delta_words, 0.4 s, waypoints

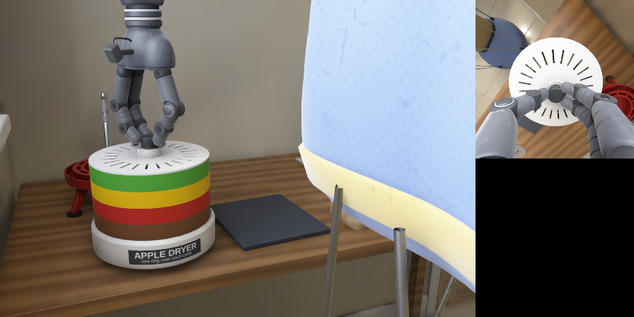R -154 184 778, 0 100 1, -84 -1 54, 20, tips 0 -22 177, 15 20 178, -15 22 178. Base. Camera 400, 0 28 96, 100 0 0

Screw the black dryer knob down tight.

R up 1 away 1 tipaway 0 open 7t500496500i500505500m500504500 B500500500
